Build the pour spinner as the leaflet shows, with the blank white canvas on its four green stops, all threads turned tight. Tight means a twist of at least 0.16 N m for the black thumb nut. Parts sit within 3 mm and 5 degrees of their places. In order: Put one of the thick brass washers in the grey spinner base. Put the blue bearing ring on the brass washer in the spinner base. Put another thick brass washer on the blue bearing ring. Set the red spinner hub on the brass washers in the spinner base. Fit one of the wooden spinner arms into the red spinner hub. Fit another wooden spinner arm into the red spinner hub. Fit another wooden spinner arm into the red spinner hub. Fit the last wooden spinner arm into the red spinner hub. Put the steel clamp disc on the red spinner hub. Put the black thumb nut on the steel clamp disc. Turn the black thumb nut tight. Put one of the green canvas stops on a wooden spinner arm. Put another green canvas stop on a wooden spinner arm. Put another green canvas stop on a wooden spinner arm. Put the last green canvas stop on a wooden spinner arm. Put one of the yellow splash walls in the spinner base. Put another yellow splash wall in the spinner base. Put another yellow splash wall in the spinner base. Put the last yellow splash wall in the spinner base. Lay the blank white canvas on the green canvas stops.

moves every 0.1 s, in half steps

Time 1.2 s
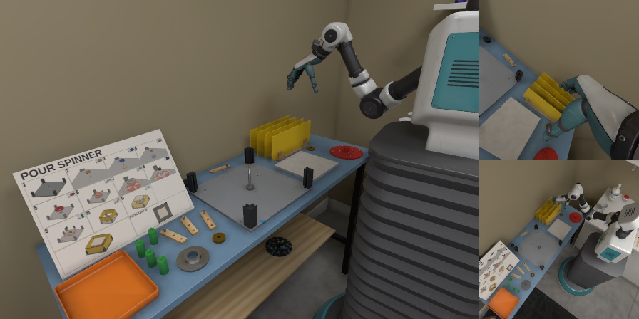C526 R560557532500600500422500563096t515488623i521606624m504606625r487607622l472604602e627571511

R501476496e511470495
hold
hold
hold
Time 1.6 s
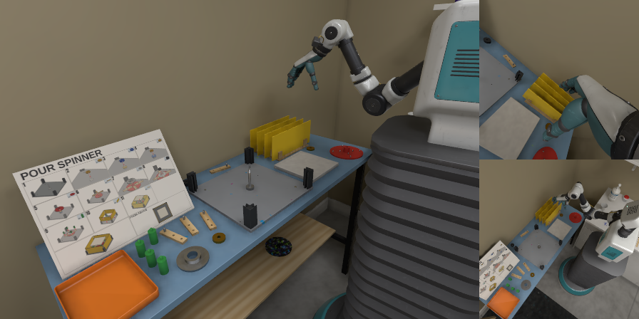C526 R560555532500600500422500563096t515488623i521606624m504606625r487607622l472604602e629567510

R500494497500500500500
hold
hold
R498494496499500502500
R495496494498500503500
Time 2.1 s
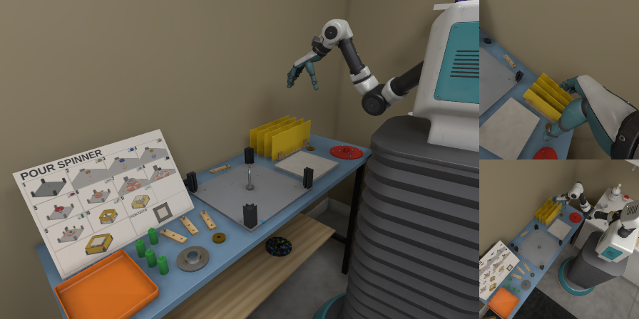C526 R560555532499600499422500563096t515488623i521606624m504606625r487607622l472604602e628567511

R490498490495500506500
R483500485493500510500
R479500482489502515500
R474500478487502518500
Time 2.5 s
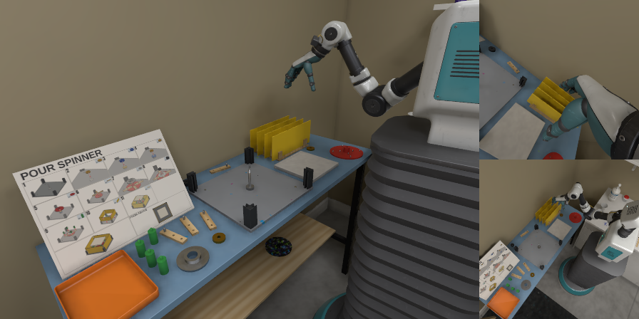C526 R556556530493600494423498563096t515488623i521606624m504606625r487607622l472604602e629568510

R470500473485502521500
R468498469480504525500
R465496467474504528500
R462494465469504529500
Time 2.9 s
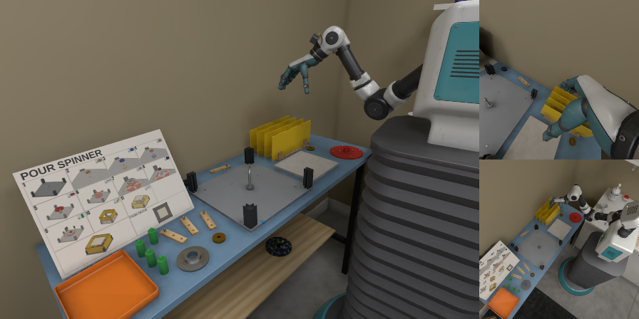C526 R549556524475595480425494566096t515488623i521606624m504606625r487607622l472604602e630571507

R461492459465506531500
R462484457458508534500
R463478456451508536500
R465472457446510537500
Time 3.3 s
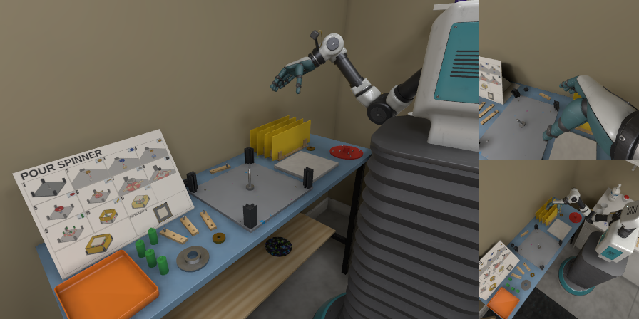C526 R539553515452576456430497571096t515488623i521606624m504606625r487607622l472604602e632575504

R469468460438512537500
R473460466430512538500
R478454476423512538500
R485450489416514538500
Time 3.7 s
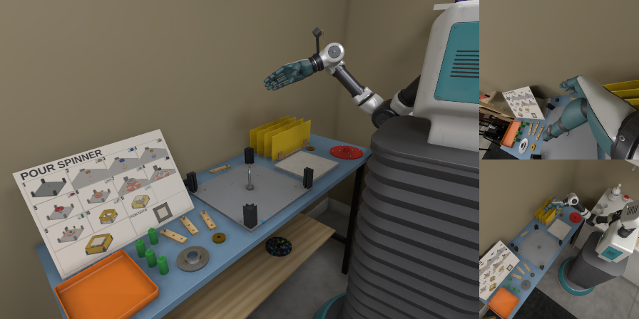C526 R533543507432532434434515574096t515488623i521606624m504606625r487607622l472604602e635579498

R493450502410514536500
R501452518404514537500
R510456537397514536500
R519468559391516534500
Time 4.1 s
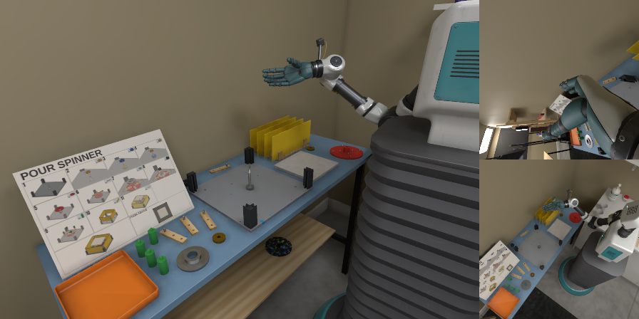C526 R532531512426466442433546559096t515488623i521606624m504606625r487607622l472604602e639584492

R526484576386516534500
R534504592382516536500
R542526605379518538500
R550548611381520537500
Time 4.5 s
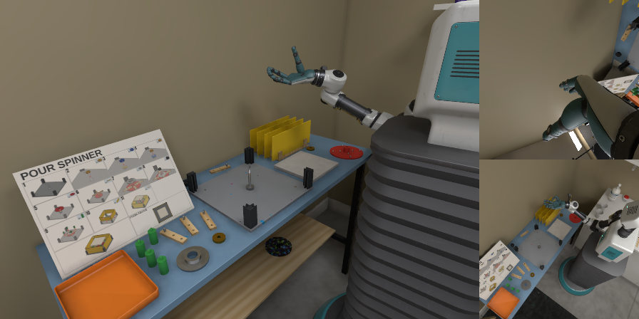C526 R540530534438422502424562518096t515488623i521606624m504606625r487607622l472604602e644588485

R559556610390522539500
R565546607402526543500
R571520596418528544500
R576506590430530545500
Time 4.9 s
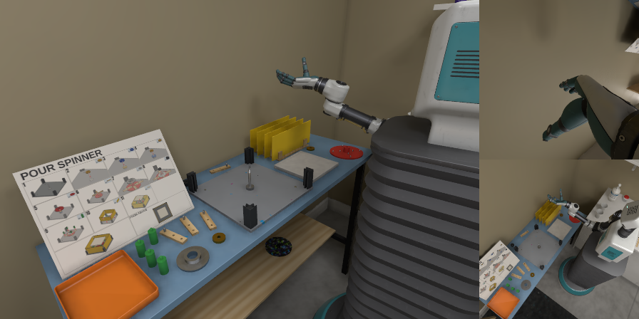C526 R555540559467432566408540494096t515488623i521606624m504606625r487607622l472604602e648590481

R580500581437532548500e511496513
R581502569441532551500e509496514
R581506559447532553500
R581512552448532554500
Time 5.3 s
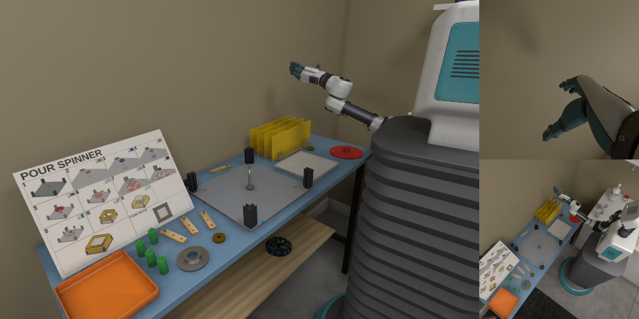C526 R571544575500459591400508503096t515488623i521606624m504606625r487607622l472604602e650589483

R579516541453532555500
R578520532456532557500
R574524524460532555500
R570526519463532555500
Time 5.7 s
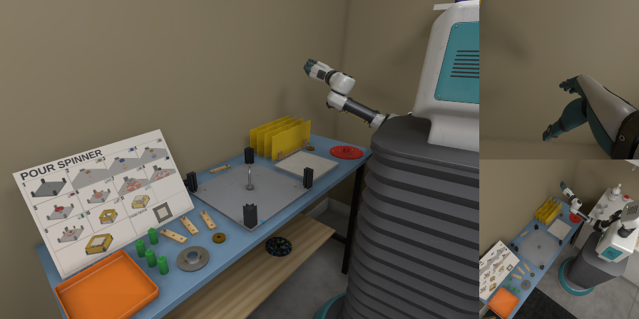C526 R589551584530499595408474528096t515488623i521606624m504606625r487607622l472604602e652589486

R565528513467532552500
R558530505468534551500
R542536501467532552500
R518544496464528553500
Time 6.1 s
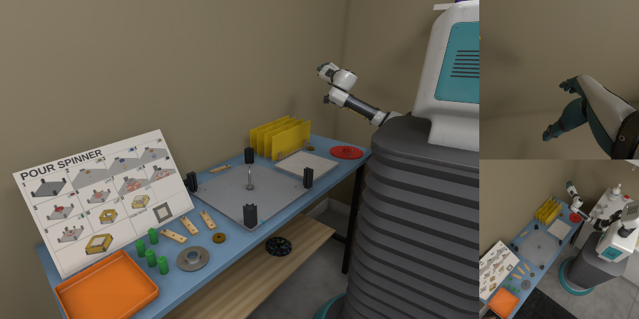C526 R603561587544537582432454557096t515488623i521606624m504606625r487607622l472604602e652588488

R497554490457526553500
R477558484452522552500
R464556478453518547500
R457552471454516543500
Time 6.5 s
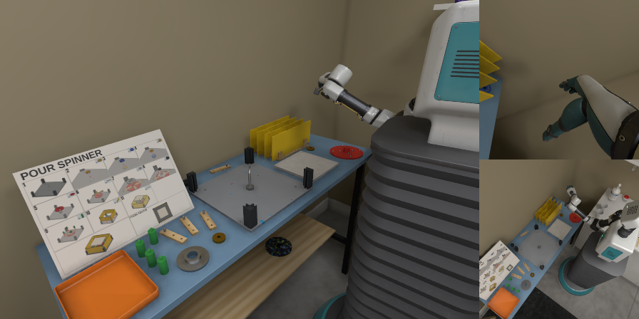C526 R601575584534575556462456581096t515488623i521606624m504606625r487607622l472604602e643587488

R455544467457516538500
R454534464462512532500
R455528463464510526500
R460522463467508521500
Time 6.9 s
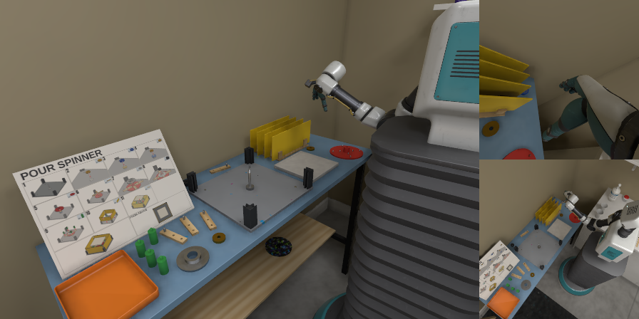C526 R590586575514596524482478596096t515488623i521606624m504606625r487607622l472604602e634585489

R463516466471508519500
R468510469475506517500
R474506471481504513500
R480504476484504508500
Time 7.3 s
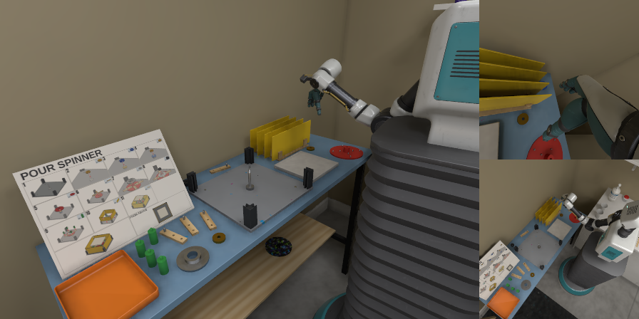C526 R582590568503600506488495599096t515488623i521606624m504606625r487607622l472604602e629583489

R486500482488502506500
R490498490
R496498495
R500498497500500500500
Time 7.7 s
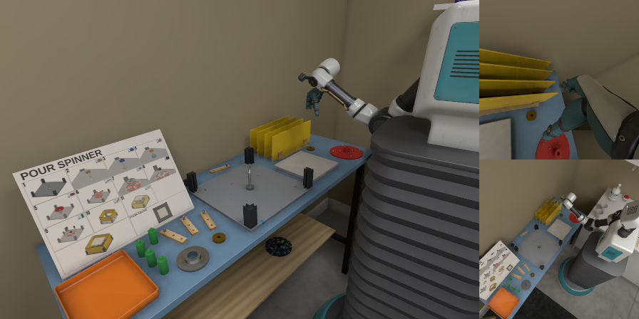C526 R580591566500600500489500599096t515488623i521606624m504606625r487607622l472604602e628583489

hold
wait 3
R501494496
R502492494
hold
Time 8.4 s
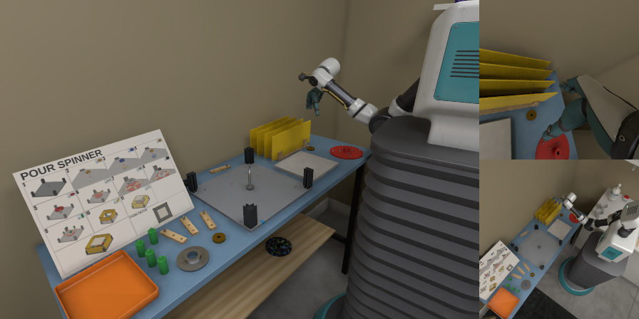C526 R580590565500600500489500599096t515488623i521606624m504606625r487607622l472604602e628583489

hold
R500496497
Rm500498500
Ri498500500m500481499r500489501l500498501
Ri496500500m500456485r500458494l502476507
Ri495500500m502444462r502436467l506446496
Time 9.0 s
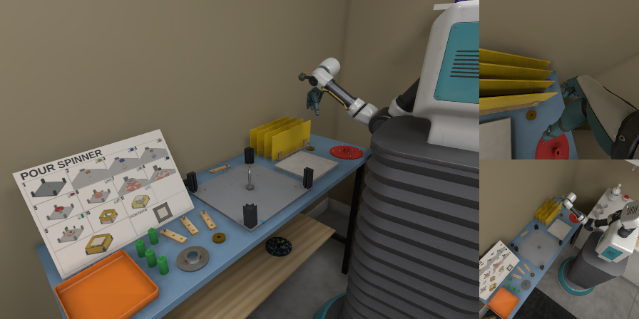C526 R580590565500600500489500599087t515488623i518605624m504574618r487579621l473591608e627583489

Rm502457456r503448447l507438468
Ri498500500m502481467r502475453l504461454
Rr501496475l502487464
Rm500499493r500500493
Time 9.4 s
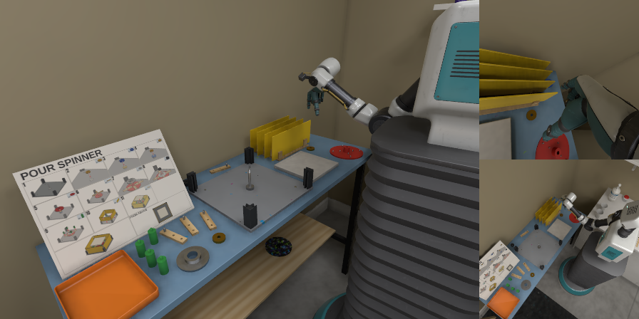C526 R580590565500600500489500599072t515488623i516605624m506544578r490540568l478539564e627583489

Rt500501500i500499500m500500496r500500497l501500494
R500498497498504506500t500512501i499489501
R501502498499512514500t500512501
R504506498499518522500t500514499i500485495
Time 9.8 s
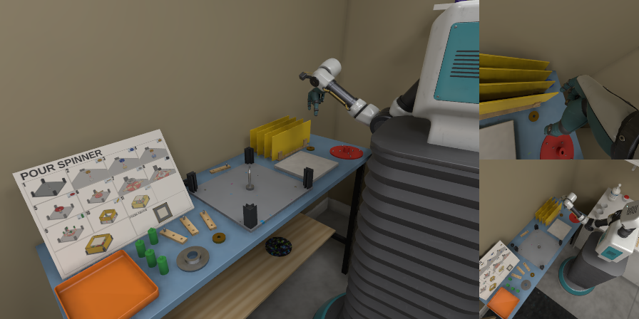C526 R580590566495600500493500600058t515497624i515596625m506544575r490540566l479539560e629583489

R504506498500520527500t500511494i500486489
R501506498502520528500t500513486i501486483
R501508498502520528500t501513490i500493496m500500499l500500499
R502512497502520528500t500514496i501490498m500500497r500501498l500500498
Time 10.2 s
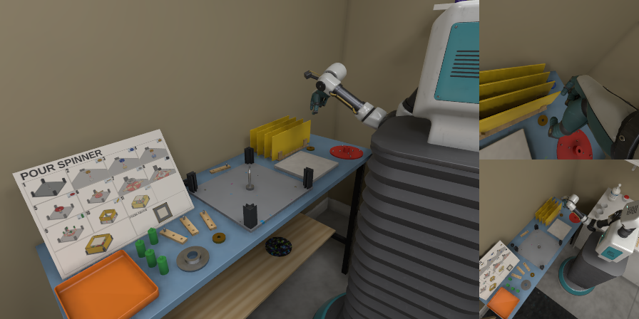C526 R580593566473596503509500600032t516515613i515579613m506544574r490540566l479539560e636586487

R502516497503520530500t500502494i500499496m500499500r500501500l500500499
R502534497504520528500t500504496i501496497m500499500r500500499
R501558498506520526500t501510494i502491496m500500498r500500498l500501498
R500580497505518521500t500499500i500500499m500501500r500500501l501500500
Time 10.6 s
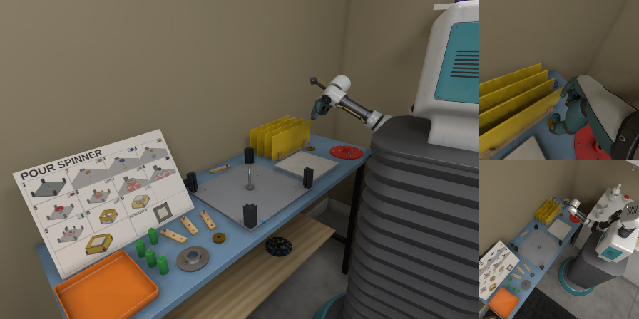C526 R579603566456589511524500597018t516523608i517570609m506544572r490540564l478539558e644590482

R500594497504512515500t501505497i501495495m500500498r500500499l501500499
R500596497t500491499i499509499m500500502r500500502l500500502
R500598497l500500501
R500592497502502501500i499507501
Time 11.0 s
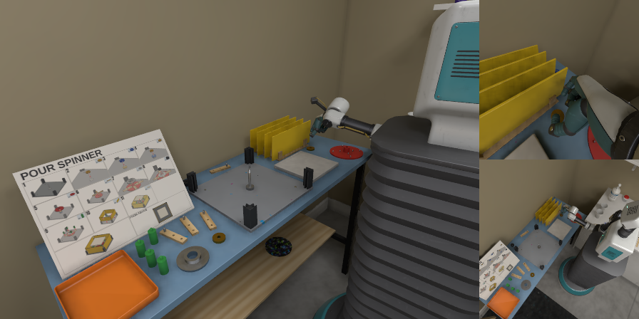C526 R579623566452587513527500596028t516517607i516577608m506544574r490540566l479539559e647592475

R500580497
R500554497500500500500
R500522497
hold
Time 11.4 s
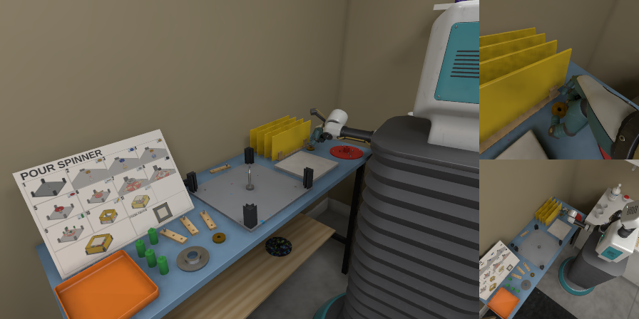C526 R579633566452587513528500596030t516515607i516578608m506544574r490540566l479539559e647592473

hold
R501516498
R502534501503500500500
R502538501
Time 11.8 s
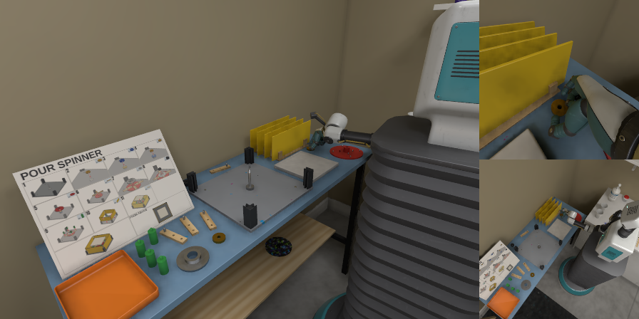C526 R580638566452587514528499596030t516515607i516578608m506544574r490540566l479539559e647593473

R500526500
R500514497
hold
hold
Rt501511499i501488500
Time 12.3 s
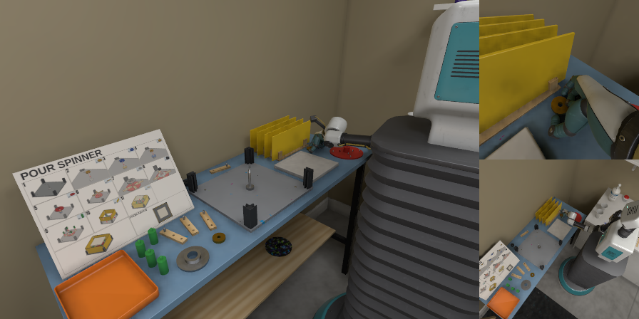C526 R580641566452586515528499596030t516515607i516578608m506544574r490540566l479539559e646592473

hold
Rt501510499i502488500
Rt499501499i500500499
Ri500497498m500500499r500500499l500500499
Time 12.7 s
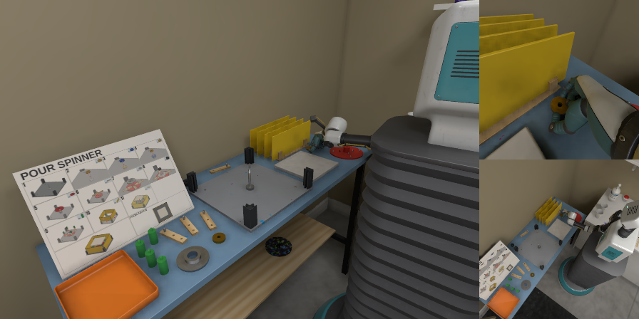C526 R580641566452586514528499596021t517521607i517571609m506544574r490540566l479539559e646592473

Rt500504498i501495497m500500497r500500497l501500497
Rt500505498i501493497
Rt500506498i501491497m500500497r500500497
Rt500507498m500500497r500500497l501500497
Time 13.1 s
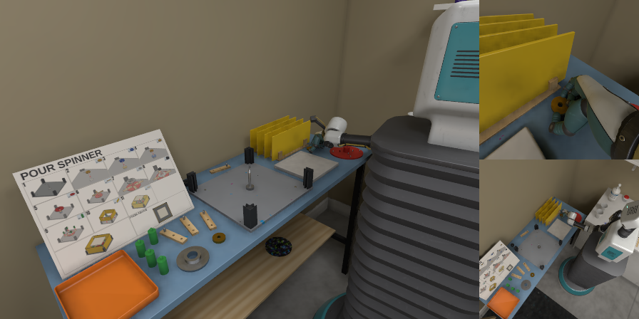C526 R580641566452587514528499596021t517521607i517571607m506544571r490540563l479539557e646593473

Ri501492498m500500497
Rm500500497r500500497
Rm500500497r500500497l500500498
hold
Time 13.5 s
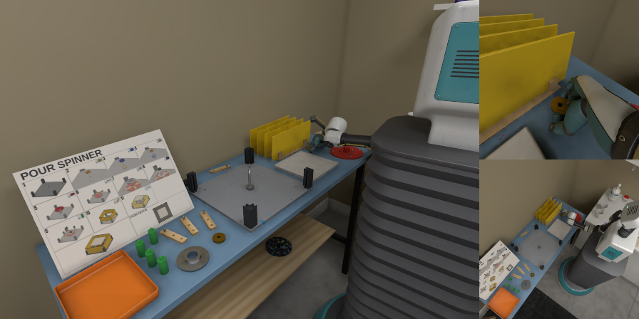C526 R580641566452586514528499596021t517521607i517571608m506544567r490540560l479539554e646592473

R498498499m501500497r500501497l500501498
hold
Rm500500497l500501499
hold
Rm500501498r499501499l500501499
R500496500
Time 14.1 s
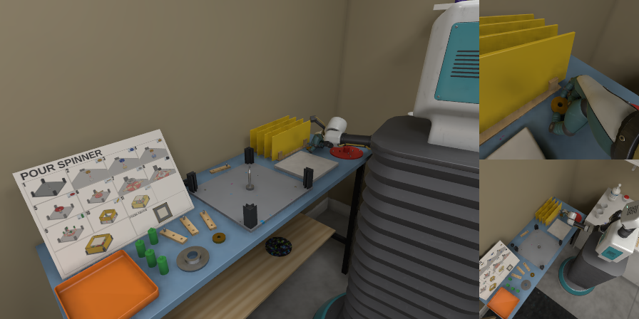C526 R579641566452586515528499596021t517521607i517571608m506544563r490541557l479541552e646592473

R500484500
R500468497500498500500r500502499l500501500
R499448487500490500500
R499434477500480500500
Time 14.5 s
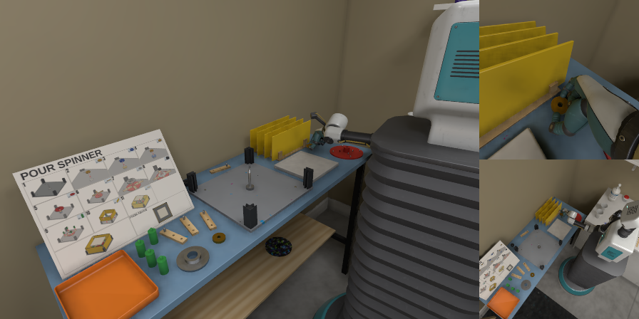C526 R579636566452587513525500597022t517521607i517571608m507545562r490543556l478542551e648593473

R499438467500472500500
R497448460500464500500
R491458459500462500500
R483460458500462500500
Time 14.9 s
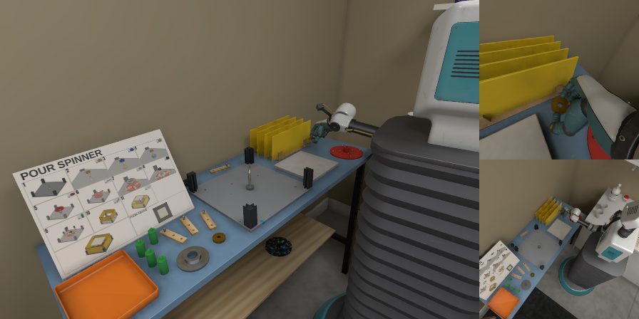C526 R579625558450587501502499600021t517521607i517571608m507545562r490543556l478542551e655593472

R473462458500462500500
R465462460500462500500
R457462461500462500500
R452460460500462500500
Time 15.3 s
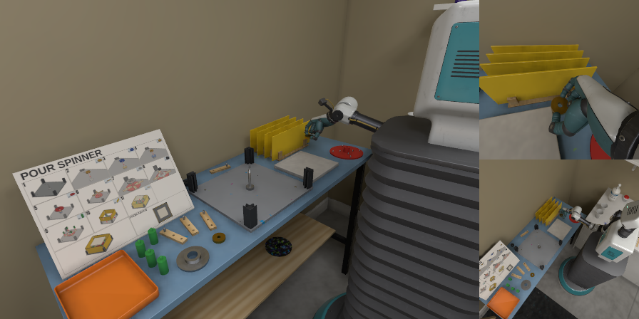C526 R572618549452587488474499597021t517521607i517571608m507545562r490543556l478542551e655593473

R445460460500462500500
R441460459499462502500
R435462460500462500500
R434464462500462500500
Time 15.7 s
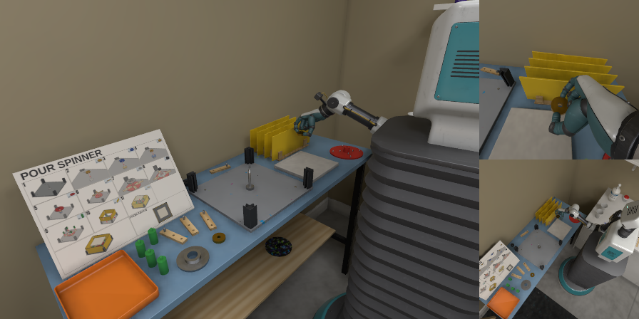C526 R562611541456587476452499588021t517521607i517571608m507545562r490543556l478542551e646592475

R436466466500466500500
R444470469500472500500
R467480481500484500500
R489490492
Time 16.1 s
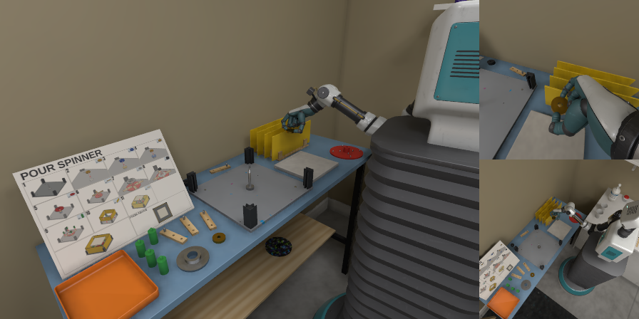C526 R549605534463587467433499574021t517521607i517571608m507545562r490543556l478542551e634590476

hold
hold
hold
hold
R500498497
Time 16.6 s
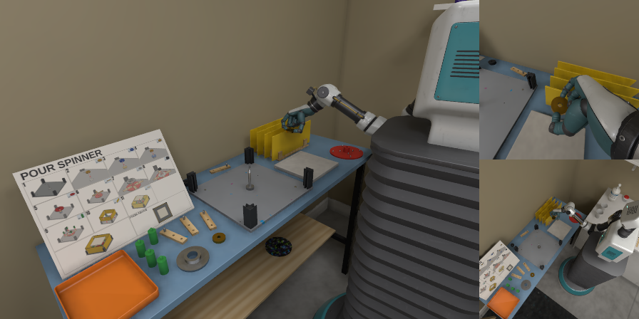C526 R549605534463587467432499574021t517521607i517571608m507545562r490543556l478542551e634590476

R501498496
hold
hold
hold
B500500504
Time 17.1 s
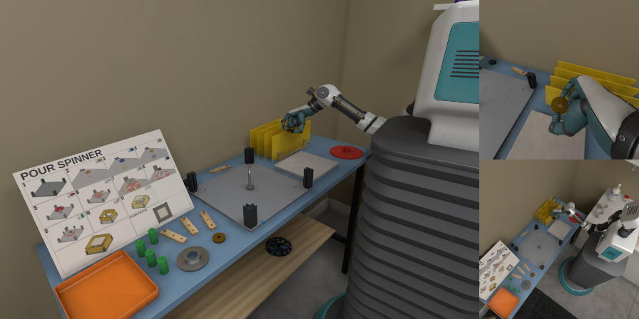C526 R549605534463587467433499574021t517521607i517571608m507545562r490543556l478542551e635590476

B500499515
B500498532
B500498547
B499497559
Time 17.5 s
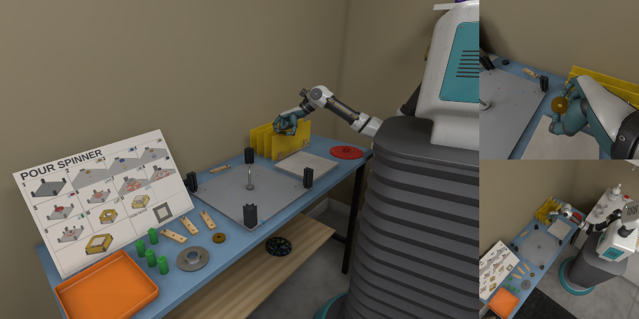C526 R537605526466587463425499566021t517521607i517571608m507545562r490543556l478542551e630590477

B499497566
B499496570
B500497566
B500497560
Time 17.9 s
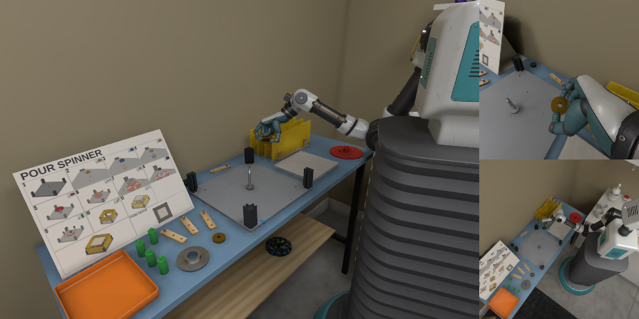C526 R518605506475587457413499550021t517521607i517571608m507545562r490543556l478542551e619590477

B500498550
B500498536
B500499520
hold
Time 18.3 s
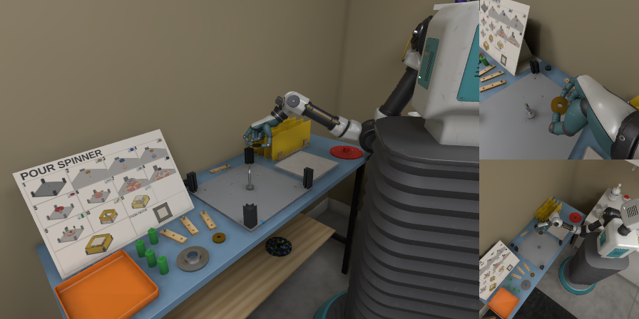C526 R511605496479587455409499541021t517521607i517571608m507545562r490543556l478542551e612590477

Rt501507498i501492497
hold
hold
hold
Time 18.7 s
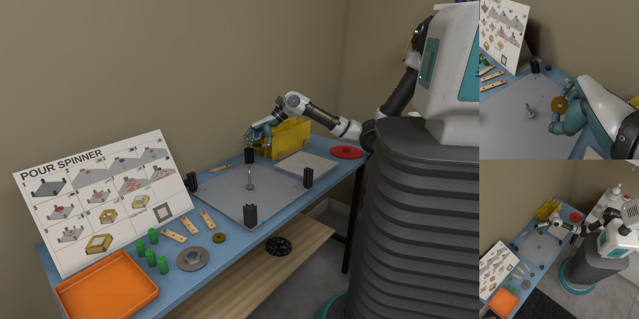C526 R511605496479587455409499541021t517521607i517571608m507545562r490543556l478542551e612590477

R495500484500490500500
R488502466500478500500
R483504455500470500500
R481506451500466500500
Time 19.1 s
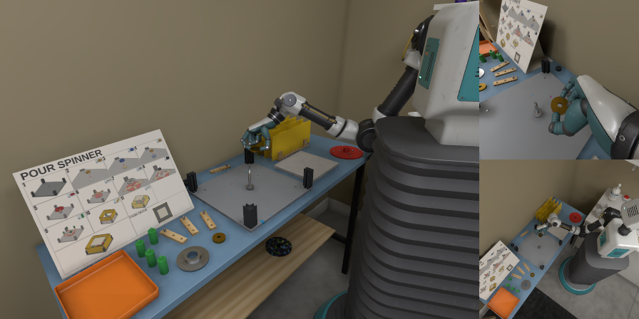C526 R509606490486587452403499526021t517521607i517571608m507545562r490543556l478542551e609589476

R481506451500466500500
R481506451500466500500
R482510450500466500500
R483516453500466500500
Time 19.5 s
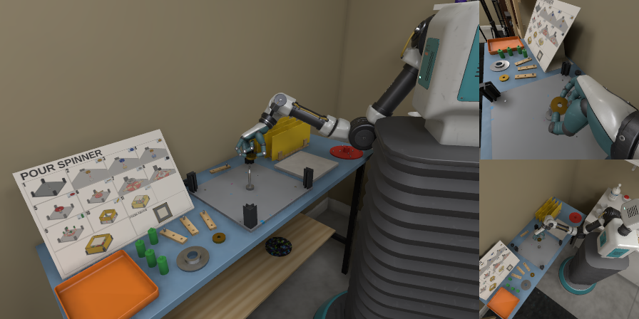C526 R505609480499587450400500501021t517521607i517571608m507545562r490543556l478542551e601586474

R485528459500472500500
R489534467500478500500
R496522482500488500500
R500506493
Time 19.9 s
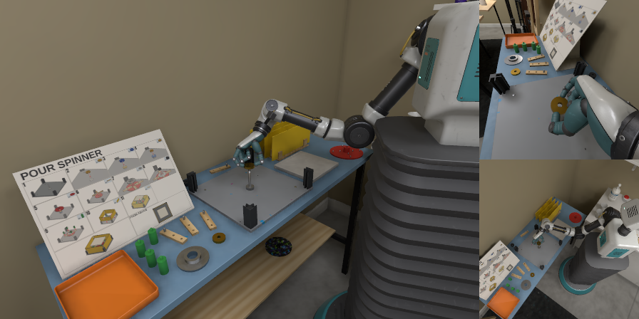C526 R503615475506586450401500487021t517521607i517571608m507545562r490543556l478542551e597583472

hold
hold
R500504497
R498514499
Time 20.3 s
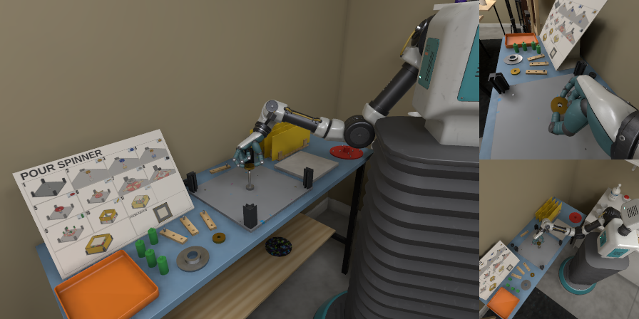C526 R503616475506586450401500488021t517521607i517571608m507545562r490543556l478542551e597583472

R498518499
R500520500
R501532498
R502548497
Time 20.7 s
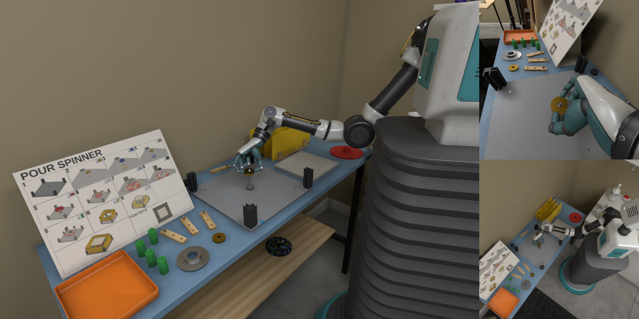C526 R503623475506586450401500488021t518521607i517571608m507545562r490543556l478542551e597583473

R501556498
R501556498
R501548498
R501534498
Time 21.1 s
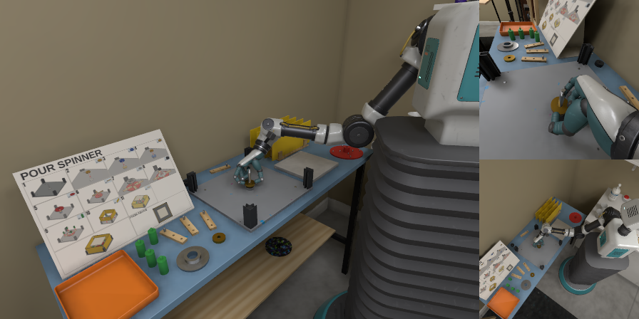C526 R503634475506586450401500488021t517521607i517571608m507545562r490543556l478542551e596583473

R501514498
R501502498
hold
hold
Rt500504499i501496499
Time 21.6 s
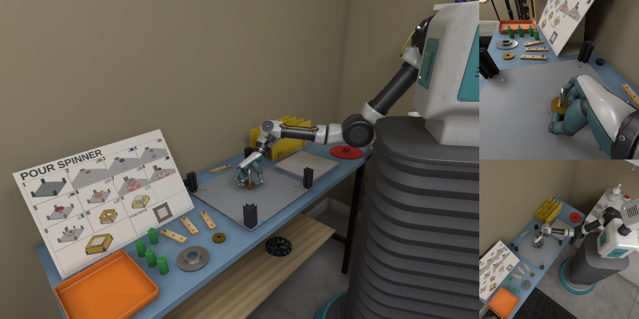C526 R503636475506586450401500488021t518521607i517571608m507545562r490543556l478542551e596583473

Rt499500500i500499500
Rt500498500i500502500
Rt499496500i499504500
Rt497493501i499508499m500499503r500499502l500499501
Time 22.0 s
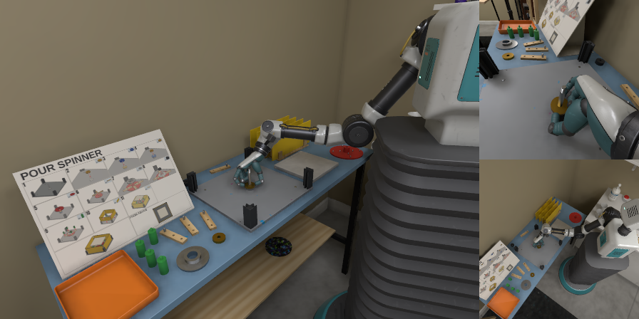C526 R503636475506586450401500488024t517519607i517573608m507545562r490543556l478542551e596583473

Rt498494501i499507500m500498507r500496503l501498505
Rt499498500i499504500m500499509r500499505l500499503
Rm500499507r500499503l501499506
R502486497i500499500m499501505r500501505l500499504
